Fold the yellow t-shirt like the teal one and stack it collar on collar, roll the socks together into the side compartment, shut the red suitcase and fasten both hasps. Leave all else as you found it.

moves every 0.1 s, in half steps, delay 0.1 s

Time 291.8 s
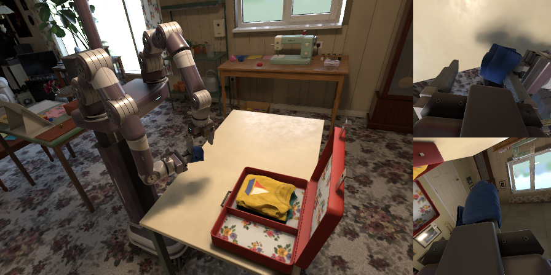C533 R477643450581505558443484581012e421572422 L480638451487599510418495442094e462529482

L490472492
L487466489
L490476492
L494490498
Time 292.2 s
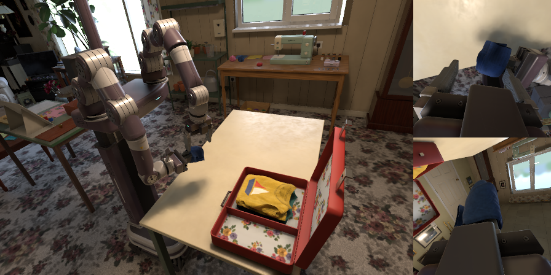C533 R477643450581505558443484581012e421572422 L478632448487599510418496442094e460525483

hold
hold
hold
L496498499496512501460
L493496495490524503460
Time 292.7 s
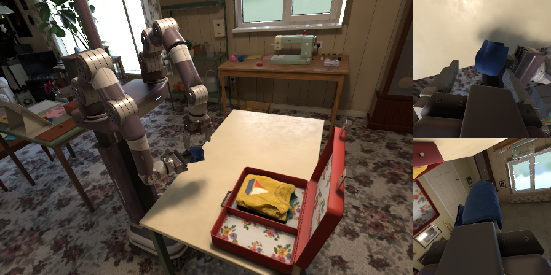C533 R477643450581505558443484581012e421572422 L478632448487599510418495442094e460525483

L491496495488532504474
L491498495490532505500
L491500497490532505500
L489500496490532505500
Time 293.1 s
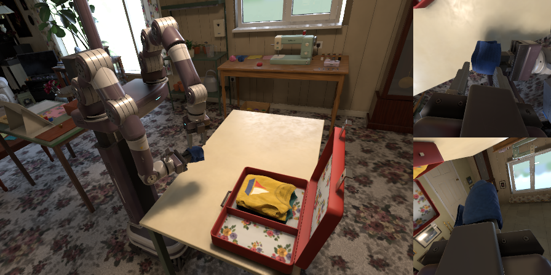C533 R477643450581505558443484581012e421572422 L476632446486599506408489463051e459524483

L489498496490532505500
L491498497490530505500
L491498497490530505500
L491498495488532504500
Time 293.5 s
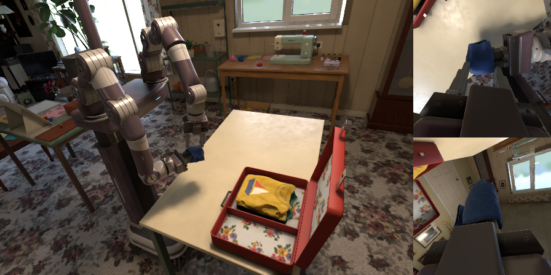C533 R477643450581505558443484581012e421572422 L474632445484599502402484486051e459524484

L489498494488532504500
L489498496490530505500
L489498496490530505500
L491498497490532505500
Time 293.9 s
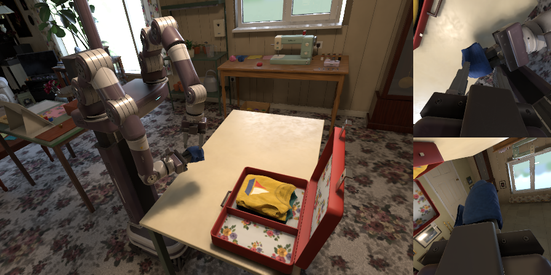C533 R477643450581505558443484581012e421572422 L473632444481598499402481507051e459524484

L491498497490532505500
L489498496490532505500
L489498496490532505500
L489498496490530505500
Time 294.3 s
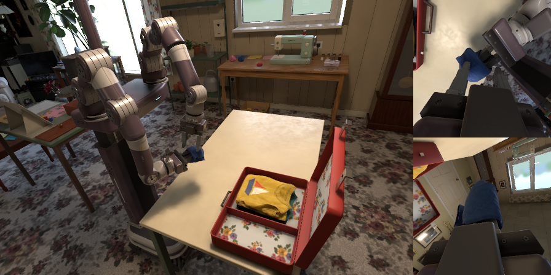C533 R477643450581505558443484581012e421572422 L471632442477597497407480531051e459524484

L491498497490530503500
L489498496488530504500
L489498496490532505500
L488498498490532505500
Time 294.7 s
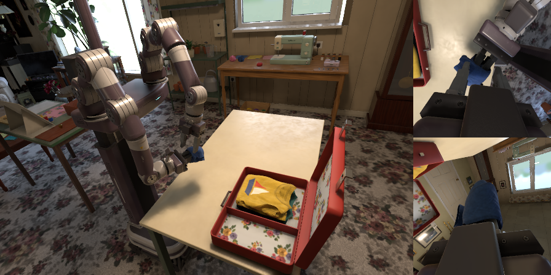C533 R477643450581505558443484581012e421572422 L468632441473596495419480555051e459526483

L490498498490530505500
L491498497490530505500
L489498496490532505500
L488500498490530505500
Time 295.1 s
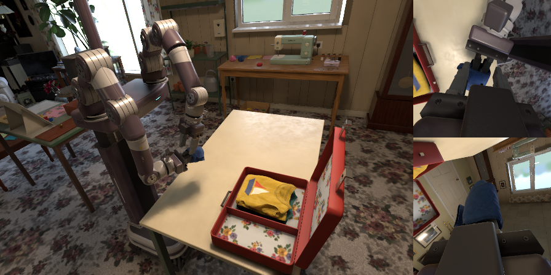C533 R477643450581505558443484581012e421572422 L467632440469595495432482571051e459527483

L490508498493518502500
L493514502
L495510502
L497504503500500500500
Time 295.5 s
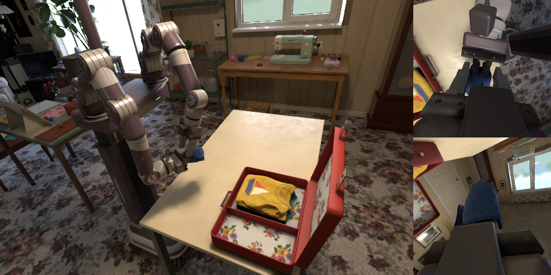C533 R477643450581505558443484581012e421572422 L465634439467594495443484581051e459529482

hold
hold
hold
L499502504
L499506504499500502500
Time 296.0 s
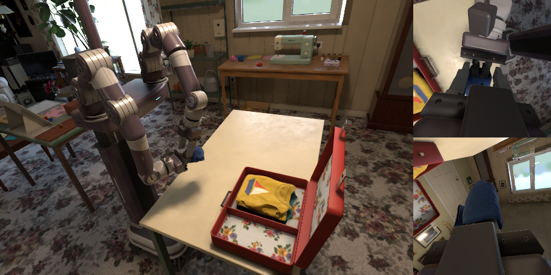C533 R477643450581505558443484581012e421572422 L464634439467594495443484581051e459529482

L497510503
L497510503
L496510505
L498510506
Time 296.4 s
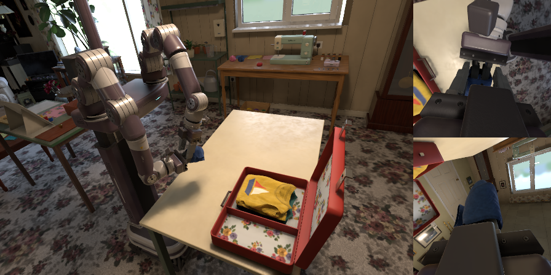C533 R477643450581505558443484581012e421572422 L464636439466594495443484581051e460531481

L498510506
L497510503
L497510503
L497510503
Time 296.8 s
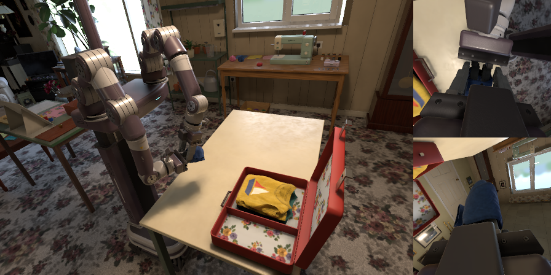C533 R477643450581505558443484581012e421572422 L464639440466594495443484581051e460532481

L499510504
L499510504
L499510504
L497508503
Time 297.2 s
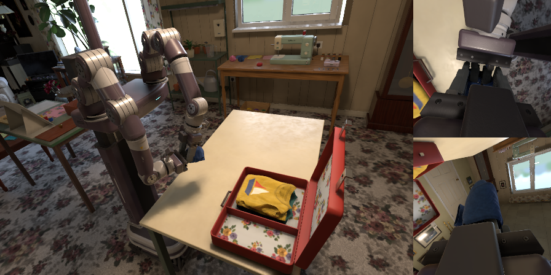C533 R477643450581505558443484581012e421572422 L463641440466594495443484581051e460534480

hold
hold
hold
hold
L499498502498500499497
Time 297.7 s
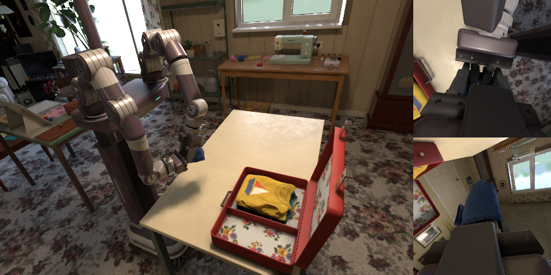C533 R477643450581505558443484581012e421572422 L463642440466594495443484581051e460534480

L499498502498500499509
L499498504500500500497
hold
L501500503
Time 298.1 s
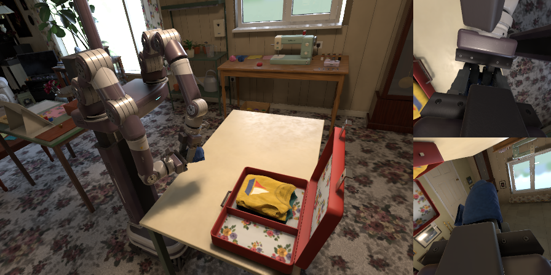C533 R477643450581505558443484581012e421572422 L463642440466594495443484581045e460534480

L501500503500500500497
hold
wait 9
L499498504501500498500
L500500506501500496500
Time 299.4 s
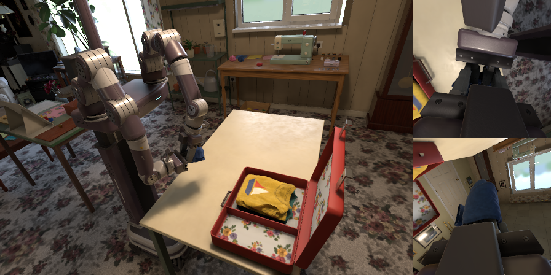C533 R477643450581505558443484581011e421572422 L463642440466594495443484581044e460534480

L504500508501502496500
L505500508503502497500
L505500508504500495500
L505500508
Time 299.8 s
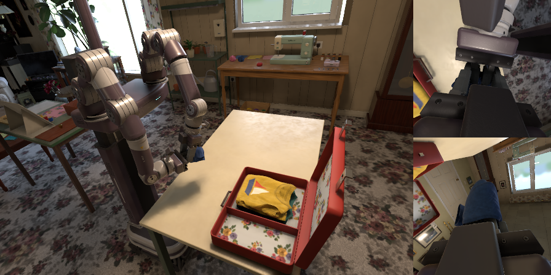C533 R477643450581505558443484581011e422572422 L464643440468595496444485581044e460534480

L505500508503502497500
L505500508504502495500
L505500508
L505498508504500495500
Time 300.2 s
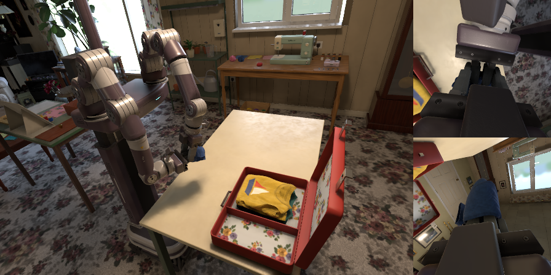C533 R477643450581505558443484581011e422572422 L465643441472596498443485581044e459534480

L505498508504502495500
L505498508
L505500508503500497500
L507500509504500495500
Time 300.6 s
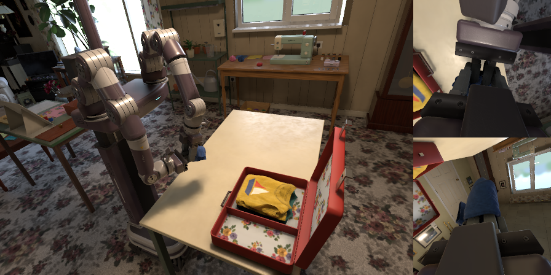C533 R477643450581505558443484581011e422572422 L466643442474597500443485581044e459534479

L505500508504502495500
L505498508504502495500
L505498508
hold
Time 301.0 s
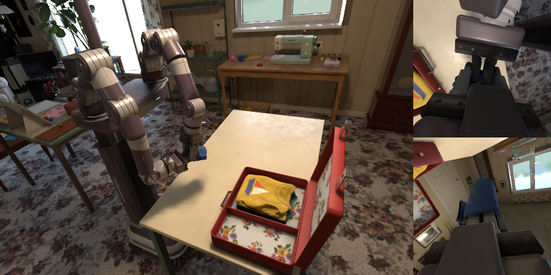C533 R477643450581505558443484581011e422572422 L467643443477597502443485581044e459533479

hold
hold
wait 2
R497498501500500500497
hold
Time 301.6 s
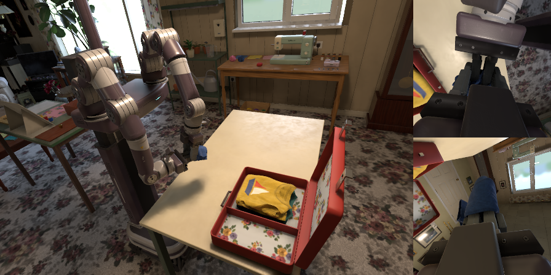C533 R477643450581505558443484581011e422572422 L468643443477597502443485581043e459533479

R497498501500500500497 L499498504500500500497
L499498502500500500509
L499498504500500500497
hold
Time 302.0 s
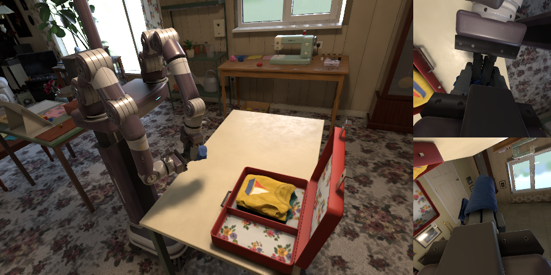C533 R477643450581505558443484581007e421572422 L468643443477597503443484581040e459533479

hold
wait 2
L494496498503500499517
L491490495503500497500
L492478493504502495500
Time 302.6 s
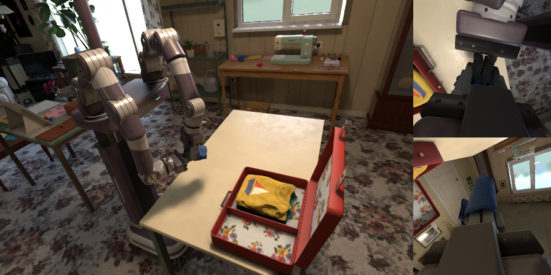C533 R476643450581505558443484581007e421572422 L468643443478597503443484581045e459533479

L498468495
L503464497503500497500
L506464500501500496500
L504476501
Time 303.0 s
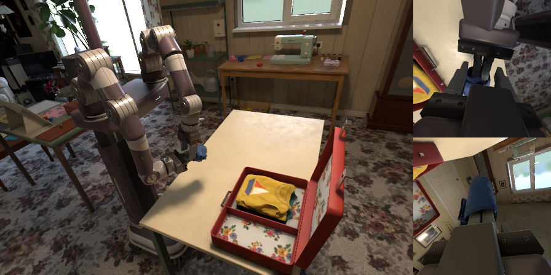C533 R477643450581505558443484581007e421572422 L467637441481598506443484581056e456529480

hold
hold
hold
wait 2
L511488506503500499524
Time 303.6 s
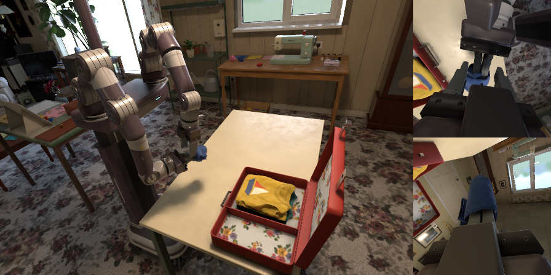C533 R477643450581505558443484581007e421572422 L468635441481598506443484581056e456528480

L523480513503500497500
L534480517
L539488523
L542496524
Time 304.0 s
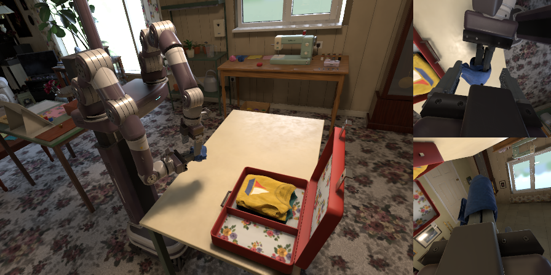C533 R477643450581505558443484581007e421572422 L472632443483598507443484581080e457527481

L541500523
L536504524
L529508521
L515516516
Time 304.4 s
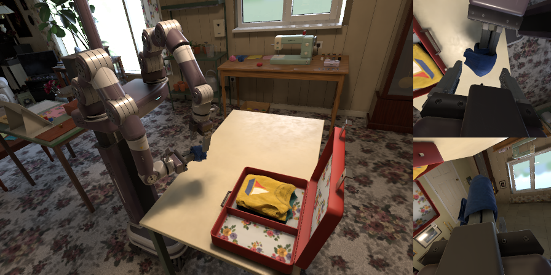C533 R477643450581505558443484581007e421572422 L480632448482598507443484581080e462527484

L507522511
L499526508
L495526507
L495526507
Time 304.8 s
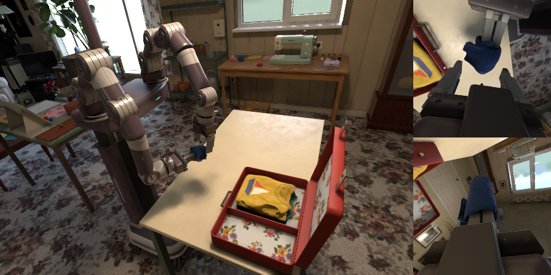C533 R477643450581505558443484581007e421572422 L483637450483598508443484581080e465530484

L495526507
L494524506
L494520506
L493516508
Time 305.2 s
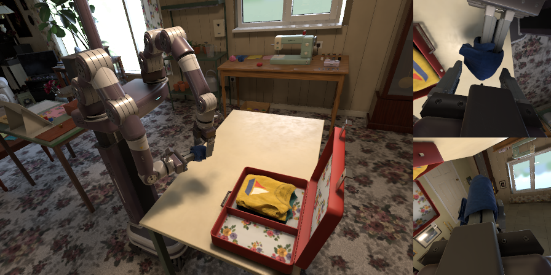C533 R477643450581505558443484581007e421572422 L482642451483598508443484581080e465534483

L495514509
hold
L499502504
hold
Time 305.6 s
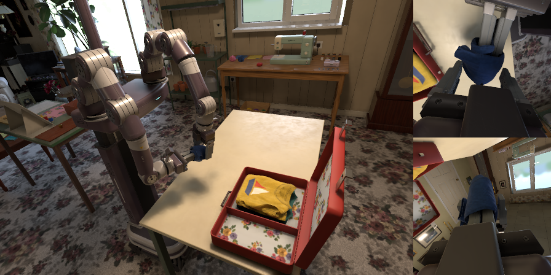C533 R477643450581505558443484581007e421572422 L481645452483598507443484581080e465535483

hold
L497498503500500500497
L496498505
L496498505498502499500
L499498504498502499497
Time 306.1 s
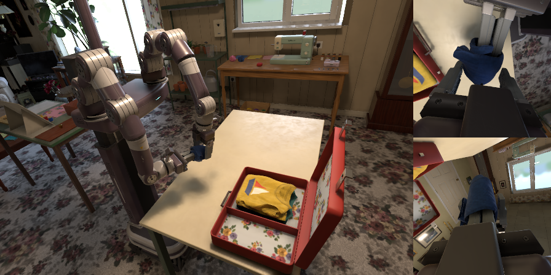C533 R477643450581505558443484581007e421572422 L480646452483598507443484581077e465535483

hold
L500498500500498500497
hold
L499498502500500500497
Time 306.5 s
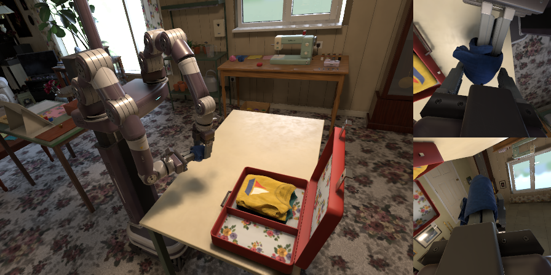C533 R477643450581505558443484581007e421572422 L481646452483598507443484581071e465535483

hold
L499498504500500500497
hold
L499498502500500500497
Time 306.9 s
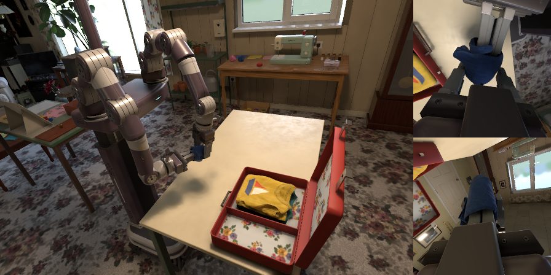C533 R477643450581505558443484581007e421572422 L481645452483598507443484581065e465535483

hold
L499498502500500500497
hold
L499498504498500499497
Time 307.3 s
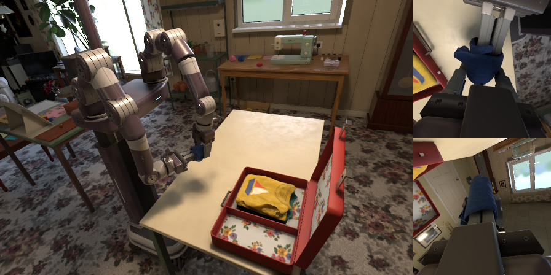C533 R477643450581505558443484581007e421572422 L481645452483598507443484581059e465535483

hold
L499498502500500500497
hold
L497498501500500500497
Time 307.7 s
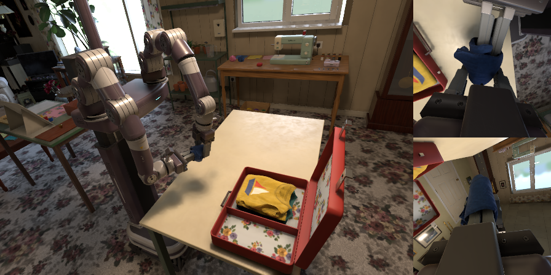C533 R477643450581505558443484581007e421572422 L481645452483598507443484581053e465535483

hold
L499498502500500500497
hold
L499498502500500500497
